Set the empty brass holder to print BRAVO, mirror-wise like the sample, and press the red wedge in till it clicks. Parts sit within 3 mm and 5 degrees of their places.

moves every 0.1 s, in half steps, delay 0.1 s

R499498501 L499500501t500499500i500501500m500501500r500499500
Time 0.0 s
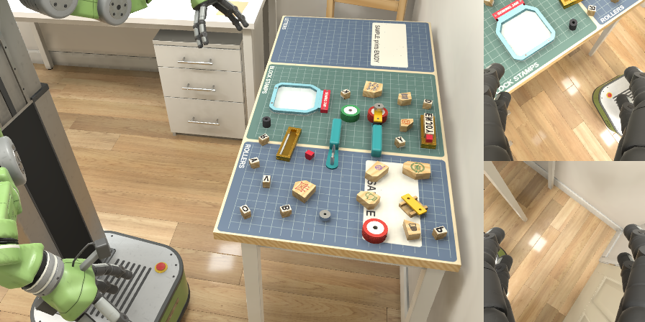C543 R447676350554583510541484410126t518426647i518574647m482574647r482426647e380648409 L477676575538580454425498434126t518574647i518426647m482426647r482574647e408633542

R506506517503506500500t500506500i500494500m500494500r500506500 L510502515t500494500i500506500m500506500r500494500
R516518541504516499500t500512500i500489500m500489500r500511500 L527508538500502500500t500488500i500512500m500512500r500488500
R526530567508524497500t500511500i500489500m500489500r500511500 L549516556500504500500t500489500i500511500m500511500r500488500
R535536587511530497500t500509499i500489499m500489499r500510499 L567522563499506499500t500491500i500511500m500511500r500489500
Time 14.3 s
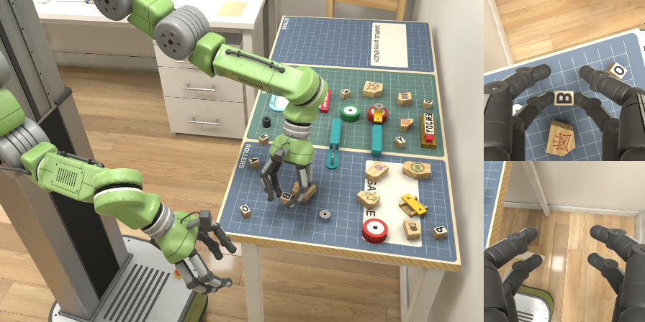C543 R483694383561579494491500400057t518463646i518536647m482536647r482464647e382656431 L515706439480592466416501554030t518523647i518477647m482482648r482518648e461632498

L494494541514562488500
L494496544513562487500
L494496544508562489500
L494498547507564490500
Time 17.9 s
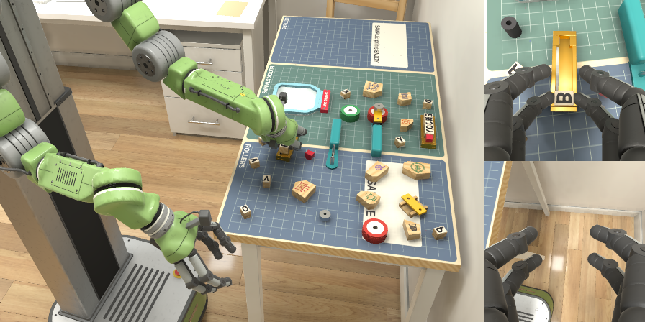C543 R482694383561579494491500400057t518463646i518536647m482536647r482464647e382656431 L519714497521578559594500467030t518523647i518477647m482482648r482518648e444650504

L499504501
L499504501
L500504500
L499506499
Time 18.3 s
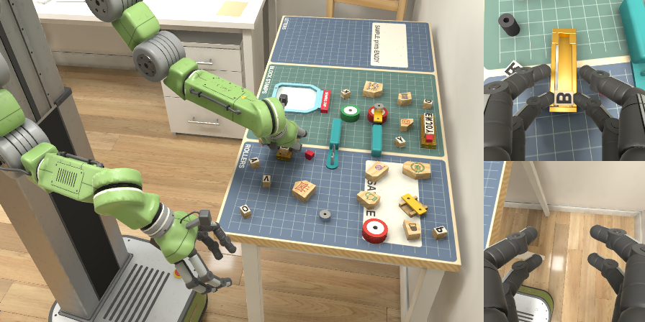C543 R482694383561579494491500400057t518463646i518536647m482536647r482464647e382656431 L519715497521578559594500467030t518523647i518477647m482482648r482518648e444650503

L499504499
L497504497
hold
L497502500
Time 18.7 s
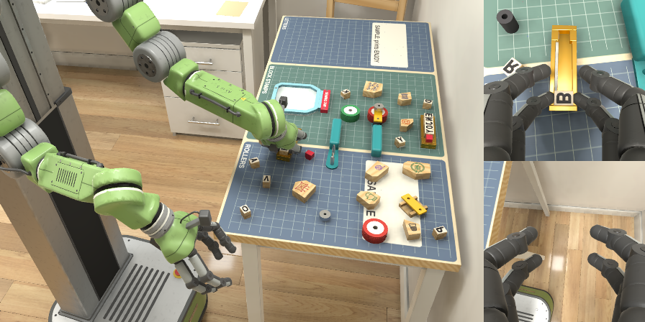C543 R482694383561579494491500400057t518463646i518536647m482536647r482464647e382656431 L519717497521578559594500467030t518523647i518477647m482482648r482518648e444650503

L499502501
hold
Lm500506499r500495498
Lr500494498
Lm500504499r500495498
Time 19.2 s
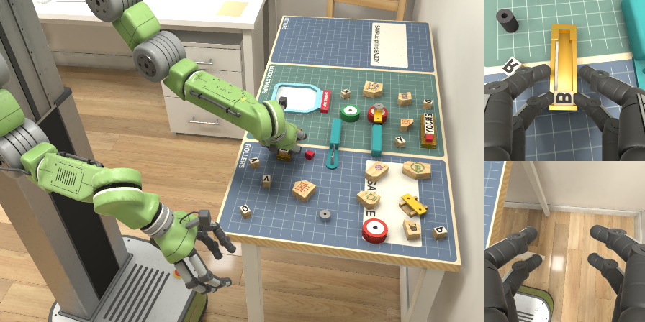C543 R482694383561579494491500400057t518463646i518536647m482536647r482464647e382656431 L519717497521578559594500467030t518523647i518477647m482482648r482518648e445650503

Lm500502500r500498500
Lm500499500r500501500
Lt500502500i500498500r500501500
Lt500503500i500497500m500498500r500502500
Lt500503500i500496500m500497500r500503500
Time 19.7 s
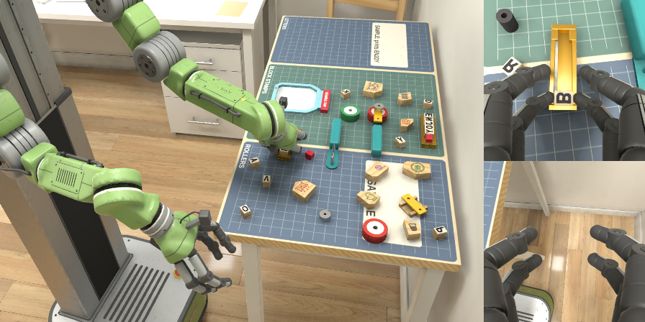C543 R482694383561579494491500400057t518463646i518536647m482536647r482464647e382656431 L519717496521578559594500467031t518524647i518477647m482481648r482519648e445650503

Lt500504500i500495500m500493500r500506500
Lt500502500i500498500m500489499r500508499
Lt500499500i500500499m500489499r500505499
Li500501500m500496499
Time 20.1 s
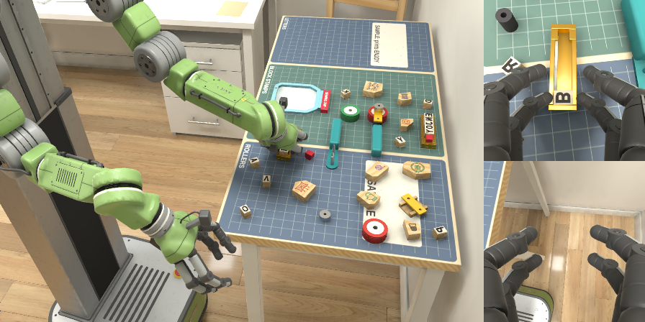C543 R482694383561579494491500400057t518463646i518536647m482536647r482464647e382656431 L519717496521578559594500467040t518528647i518472647m482476648r482524648e445650503

L499496501i500501500m500501500
L499482501m500503500
L497466503500498500500
L493452507500490500500
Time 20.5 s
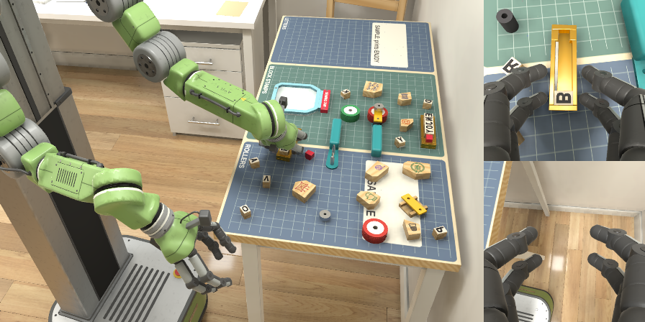C543 R482694383561579494491500400057t518463646i518536647m482536647r482464647e382656431 L519716497521578559594500467037t518526647i518473647m482472647r482527647e444650503

L486446514500478500500
L481452523500464500500
L474468530500452500500
L471482533499444501500
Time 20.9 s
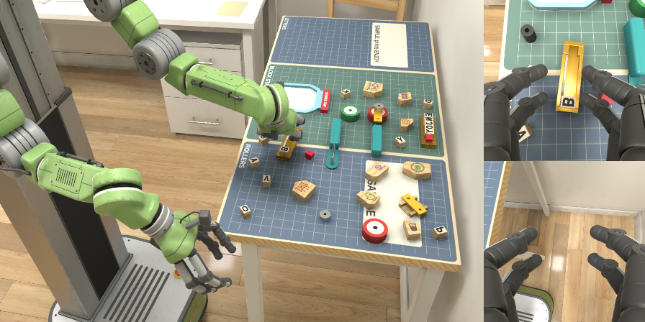C543 R482694383561579494491500400057t518463646i518536647m482536647r482464647e382656431 L516705500510579561599499485037t518526647i518473647m482473647r482527647e446648504

L469492534499442501500
L469498534499442501500
L469504534499444501500
L472510532499448501500
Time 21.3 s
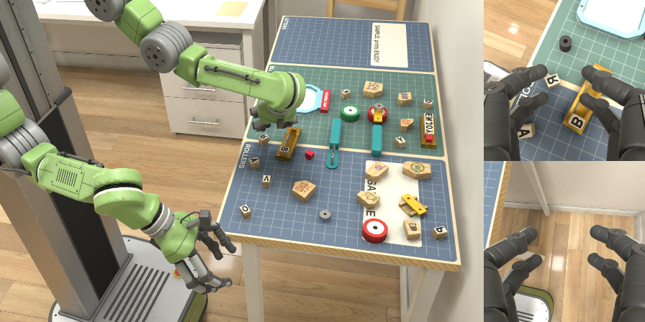C543 R483694383561579494491500400057t518463646i518536647m482536647r482464647e382656431 L510704506487579560598500521037t518526647i518473647m482473647r482527647e450644505

L474516527500454500500e523474511
L481524520500466500500e519482510
L486530514499476499500e513494507
L492522509
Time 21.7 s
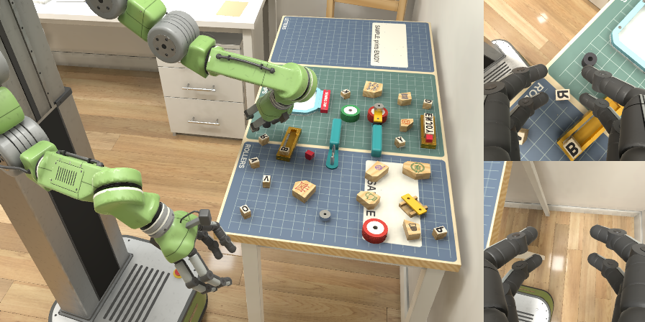C543 R482694383561579494491500400057t518463646i518536647m482536647r482464647e382655431 L504707511469580552586500552037t518526647i518473647m482473647r482527647e454640507

L497506503500496500500
hold
L497498500
L497502500t500497500i500503500m500503500r500496500
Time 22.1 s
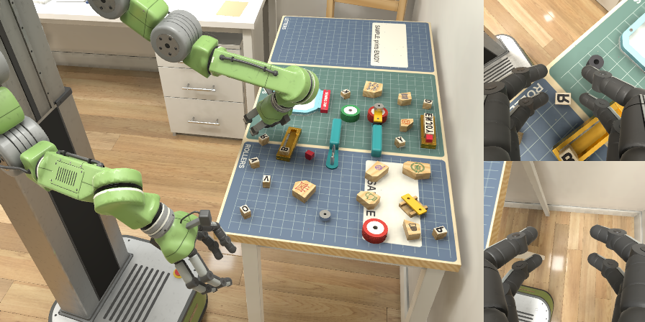C543 R482694383561579494491500400057t518463646i518536647m482536647r482464647e382655431 L504710512466580550582500557037t518526647i518473647m482473647r482527647e455640508

L497514500t500497499i500505499m500505499r500494498
L499528501t500492498i500511497m500512497r500488497
L499532501499502499500t500499500i500501500m500501500r500499500
L499528501
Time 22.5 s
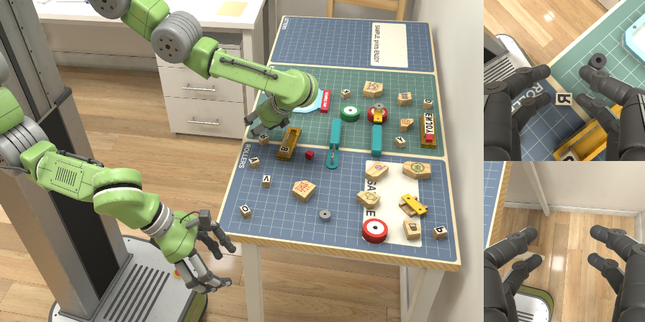C543 R482694383561579494491500400057t518463646i518536647m482536647r482464647e382655431 L503714512466579550583500556024t518520646i518481645m482481645r482519645e456641507

L497520500t500503501
L497514500
L499508501
Lr500501500
